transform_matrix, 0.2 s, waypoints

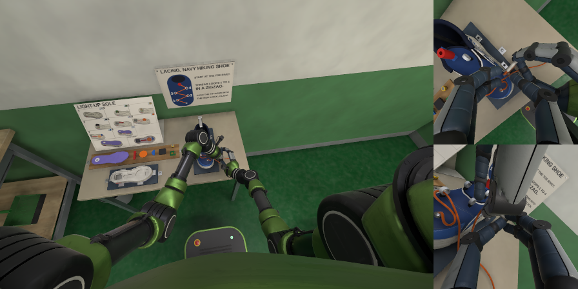R 553 -106 131, 97 25 -2, 19 -68 71, 0, tips 0 -7 146, 12 7 146, -12 2 145. L 546 -63 146, 41 -15 -90, -72 -66 -22, 13, tips 0 16 146, 12 -15 146, -12 -14 147. Base. Head -8 60. Camera 99 -10 1003, 49 -7 -87, -14 -99 0
right matrix: -0.166 0.189 0.968 0.553 0.693 -0.676 0.251 -0.106 0.702 0.712 -0.019 0.131; gripper: 0.000; thumb: 0.000 -0.007 0.146; index: 0.012 0.007 0.146; middle: -0.012 0.002 0.145
left matrix: 0.562 -0.716 0.413 0.546 -0.733 -0.663 -0.152 -0.063 0.383 -0.217 -0.898 0.146; gripper: 0.013; thumb: 0.000 0.016 0.146; index: 0.012 -0.015 0.146; middle: -0.012 -0.014 0.147
base: 0.000 0.000 0.000
head: -0.137 1.047

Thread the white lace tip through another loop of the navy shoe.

right matrix: -0.166 0.189 0.968 0.554 0.693 -0.676 0.251 -0.106 0.702 0.712 -0.019 0.131; thumb: 0.000 -0.001 0.143; index: 0.012 -0.003 0.142; middle: -0.012 0.001 0.145
left matrix: 0.567 -0.711 0.416 0.547 -0.728 -0.669 -0.149 -0.067 0.384 -0.218 -0.897 0.142; gripper: 0.014; middle: -0.012 -0.015 0.147
